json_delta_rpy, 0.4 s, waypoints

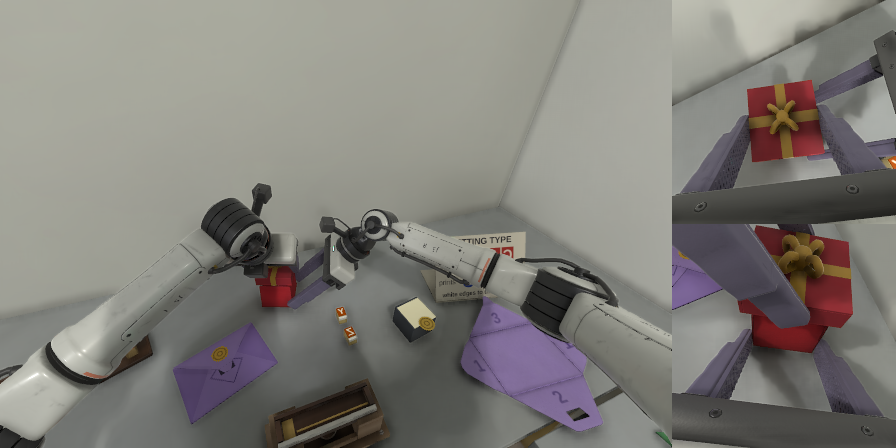R 601 -105 782, 25 65 -72, 93 -36 0, 72. L 610 -67 859, 53 -21 -82, -37 -93 0, 76. Base. Camera 152 -32 1284, 76 -29 -58, -36 -93 0

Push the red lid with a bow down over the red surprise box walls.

{"right": {"position": {"x": 0.3, "y": 0.1, "z": -1.0}, "rotation": {"roll": 0.2, "pitch": 0.2, "yaw": 0.0}, "grip": 0.54}, "left": {"position": {"x": 0.7, "y": 1.9, "z": -16.0}, "rotation": {"roll": 0.0, "pitch": -0.4, "yaw": -0.5}}, "base": {"forward": 0.2, "left": 0.0, "turn_left": 0.1}}
